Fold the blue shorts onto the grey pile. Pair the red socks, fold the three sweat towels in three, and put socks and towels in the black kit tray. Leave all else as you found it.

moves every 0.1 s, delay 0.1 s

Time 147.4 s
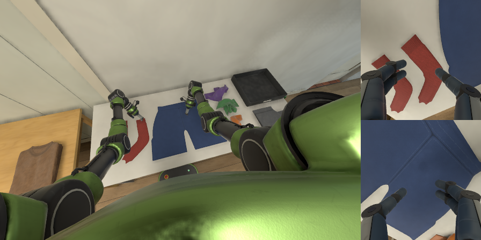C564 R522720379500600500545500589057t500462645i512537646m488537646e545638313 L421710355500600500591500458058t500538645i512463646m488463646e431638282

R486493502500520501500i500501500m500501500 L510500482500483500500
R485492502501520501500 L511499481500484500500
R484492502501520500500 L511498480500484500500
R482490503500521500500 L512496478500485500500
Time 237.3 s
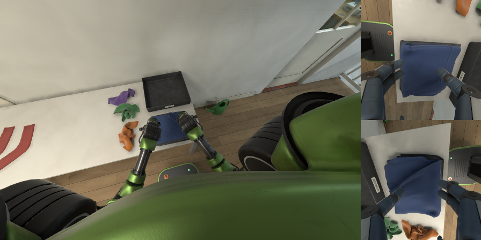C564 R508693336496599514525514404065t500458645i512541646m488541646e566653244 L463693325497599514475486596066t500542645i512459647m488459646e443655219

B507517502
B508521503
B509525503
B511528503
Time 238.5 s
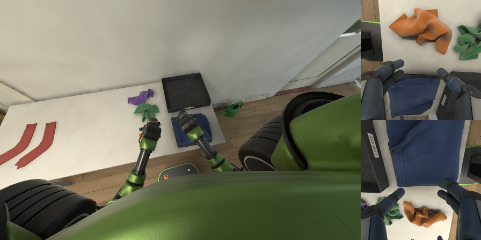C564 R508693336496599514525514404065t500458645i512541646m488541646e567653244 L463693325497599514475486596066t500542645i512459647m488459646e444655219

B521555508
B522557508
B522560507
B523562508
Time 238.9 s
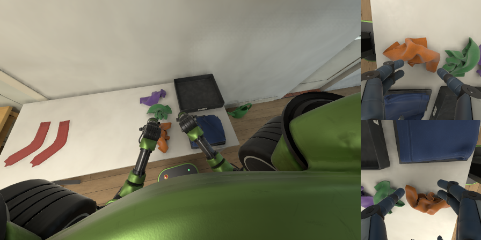C564 R508693336496599514525514404065t500458645i512541646m488541646e567653244 L463693325497599514475486596066t500542645i512459647m488459646e444655219

B524564508
B525565508
B525566509
B525568509
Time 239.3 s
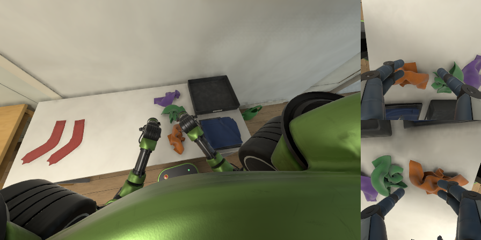C564 R508693336496599514525514404065t500458645i512541646m488541646e567653244 L463693325497599514475486596066t500542645i512459647m488459646e444655219

B526569509
B527570509
B527570509
B526570509
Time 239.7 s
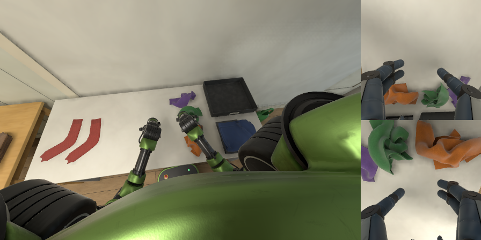C564 R508693336496599514525514404065t500458645i512541646m488541646e567653244 L463693325497599514475486596066t500542645i512459647m488459646e444655219

B526571509
B527571509
B527571509
B526570509
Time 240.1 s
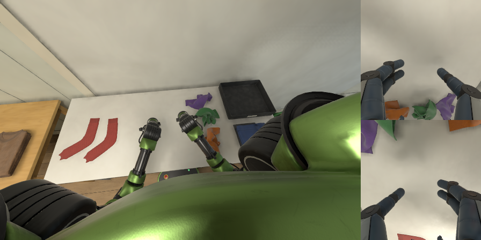C564 R508693336496599514525514404065t500458645i512541646m488541646e567653244 L463693325497599514475486596066t500542645i512459647m488459646e444655219

B526569509
B526568509
B526568509
B525567509
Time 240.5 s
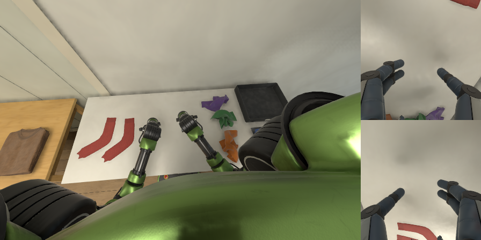C564 R508693336496599514525514404065t500458645i512541646m488541646e567653244 L463693325497599514475486596066t500542645i512459647m488459646e444655219

B524565509
B524563508
B523562508
B522560508
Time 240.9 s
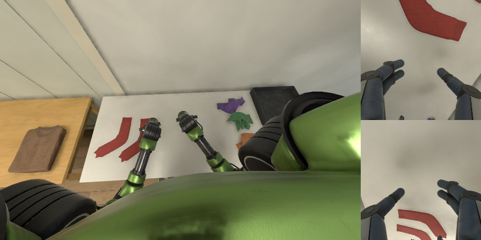C564 R508693336496599514525514404065t500458645i512541646m488541646e568653244 L464693325497599514475486596066t500542645i512459647m488459646e445655219

B522557507
B521554507
B520552507
B519550506
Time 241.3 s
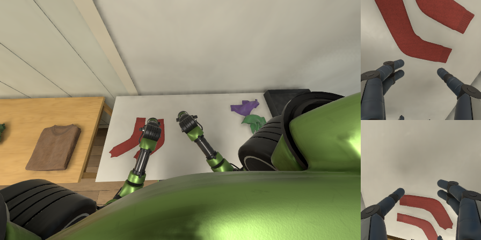C564 R508693336496599514525514404065t500458645i512541646m488541646e568653244 L464693325497599514475486596066t500542645i512459647m488459646e445655219

B518547506
B516544506
B515541505
B515538505
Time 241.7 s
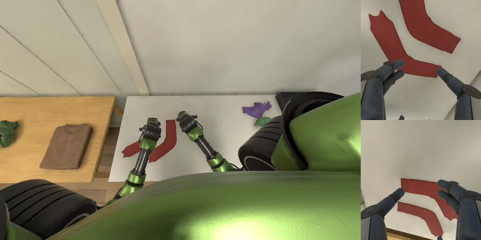C564 R508693336496599514525514404065t500458645i512541646m488541646e568653244 L464693324497599514475486596066t500542645i512459647m488459646e445655219

B514534505
B512531504
B510527503
R502499499500500500500 B509524503
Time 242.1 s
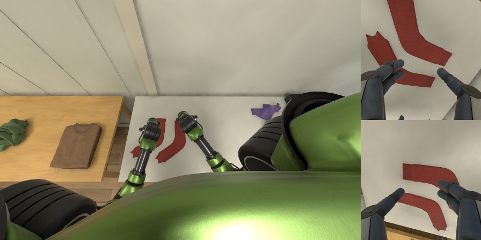C564 R508693336496599514525514404065t500458645i512541646m488541646e568653244 L464694325497599514475486596066t500542645i512459647m488459646e445655219

B508520503
B506516502
B504513501
B503509501
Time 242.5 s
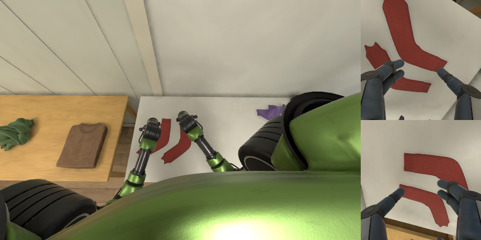C564 R508693336497599514525514404065t500458645i512541646m488541646e568653244 L464693325497599514475486596066t500542645i512459647m488459646e445655219

B502505501
hold
hold
hold
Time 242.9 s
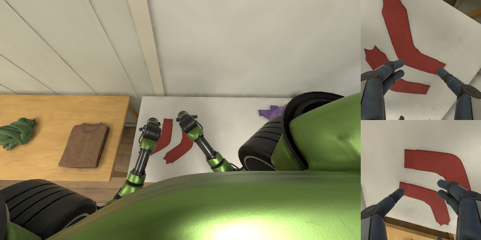C564 R508693336497599514525514404065t500458645i512541646m488541646e568653244 L464693325497599514475486596066t500542645i512459647m488459646e445655219

hold
hold
hold
R501500501500504500500t500505500i500495500m500495500 L502501496500499500500t500495500i500507500m500505500
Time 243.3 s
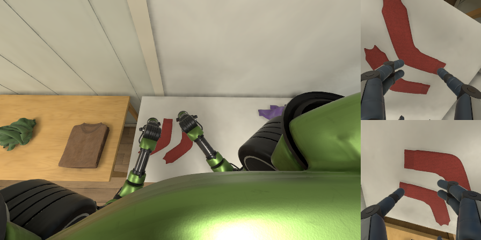C564 R508693336496599514525514404065t500458645i512541646m488541646e567653244 L463693325497599514475486596066t500542645i512459647m488459646e444655219

R503500503499509501500 L505503492500498499500i500510500
R505502505499515501500t500505500i500495500m500495500 L508506487499497499500t500495500i500505500m500505500
R506503506498519502500t500505500i500495500m500495500 L511508484499496499500t500495500i500505500m500505500
R506505507498522502500t500505500i500495500m500495500 L512510482498496499500t500495500m500505500
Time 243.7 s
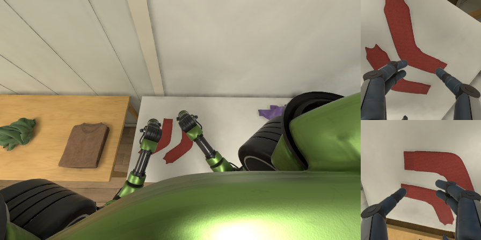C564 R509694337497599513516513402057t500463645i512536646m488537646e566654245 L465694323497599513473487595055t500537645i512466647m488463646e443654218

R506506507498523502500t500501500i500499500m500499500 L512510482498496498500t500499500i500501500m500501500
R506508507498523501500t500506499i500496499m500495499 L512511482498495498500t500495499i500505499m500504500
R506509507498523501500t500502500i500498500m500498500 L512512482499495498500t500498500i500501500m500502500
R506510506498523501500t500505500i500496500m500496500 L512513482499495499500t500496500i500503500m500503500
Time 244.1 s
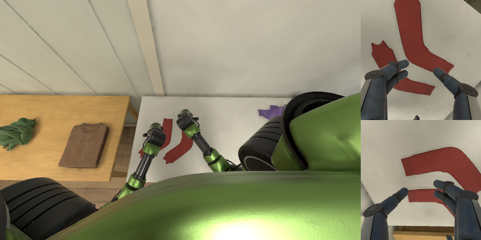C564 R511696340498599511488511401049t500467645i512533646m488533646e563654249 L469698317499599511468489594048t500533645i512469647m488467646e441654215

R506511506498523501500t500499501i500500501m500500501 L512513482498496499500t500501500i500499500m500501500
R505513506498523501500 L512514482498496499500t500501500
R505514506498523501500m500501500 L512515482498496499500
R504514506498523501500 L512515483498495499500
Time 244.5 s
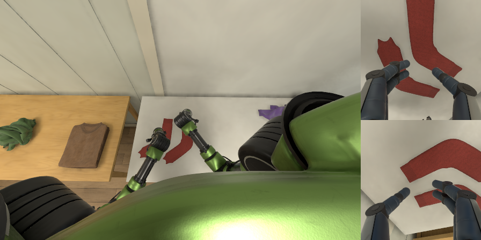C564 R513700342499600509461508408045t500469645i512531647m488531647e560655254 L473703311499600509462491592045t500532645i512470647m488469646e438653214

R504515505498523501500 L512515483498495499500
R504515505498523501500 L512515483498495499500
R504516505498523501500 L512516483498496499500
R504517505498523501500 L512517483498496499500
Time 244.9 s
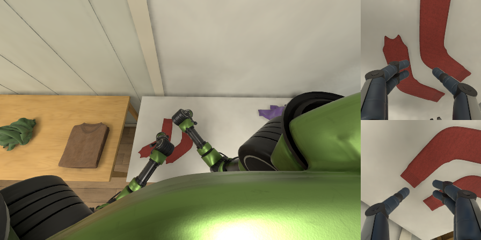C564 R514706345499600506437505422046t500468646i512531647m488531647e556655259 L477708305500600507457494590046t500532645i512469647m488469646e436653214

R503517504498523500500 L512517483498496500500
R502517504498523500500 L512517483498496500500
R502517504498523500500 L512516483498496500500
R502518504498522501500 L512516483497495499500
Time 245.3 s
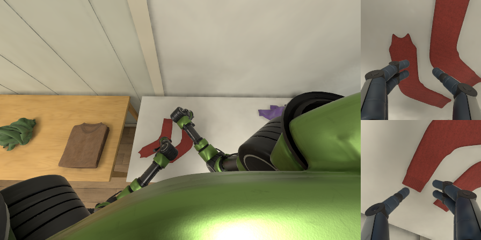C564 R516712346500600504418502443046t500468646i512531647m488531647e552655264 L482715299500600505452496588046t500532645i512469647m488469646e435653215

R502519503498522501500 L513515483497495499500
R501521503498523501500 L513517484497495500500
R501525503498522500500 L512520484498496500500
R501531502498519500500 L509526488498497500500
